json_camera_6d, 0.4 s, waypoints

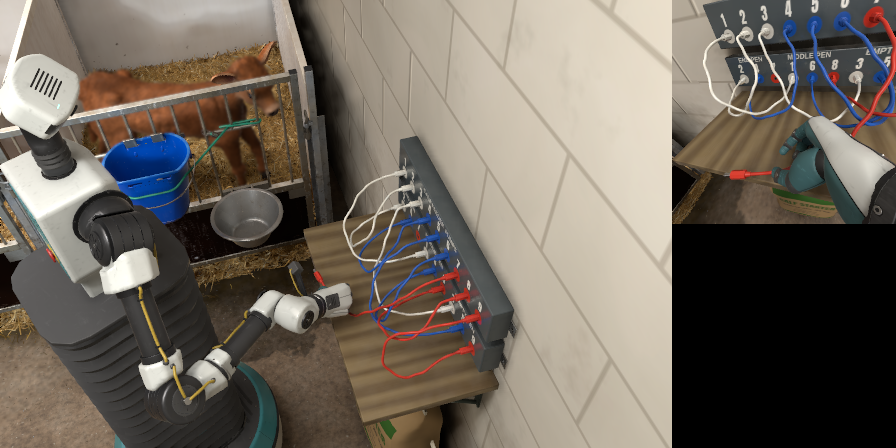R -8 169 1601, -9 0 100, 98 -18 9, 10, tips 15 29 125, 15 65 125, 7 44 74, -10 40 66, -21 40 60. Base. Camera 1350, -5 -67 -74
{"arm": {"position": [-0.008, 0.169, 1.601], "rotation": [-0.182, -0.983, -0.015, 0.979, -0.183, 0.085], "gripper": 0.010, "thumb": [0.015, 0.029, 0.125], "index": [0.015, 0.065, 0.125], "middle": [0.007, 0.044, 0.074], "ring": [-0.010, 0.040, 0.066], "little": [-0.021, 0.040, 0.060]}, "base": [0.000, 0.000, 0.000]}

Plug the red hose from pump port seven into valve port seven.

{"arm": {"position": [-0.049, 0.143, 1.635], "rotation": [-0.374, -0.926, -0.056, 0.887, -0.374, 0.271], "gripper": 0.013, "thumb": [0.015, 0.027, 0.125], "index": [0.014, 0.066, 0.125], "middle": [0.006, 0.044, 0.074], "ring": [-0.010, 0.040, 0.066], "little": [-0.021, 0.040, 0.060]}, "base": [0.000, 0.000, 0.000]}
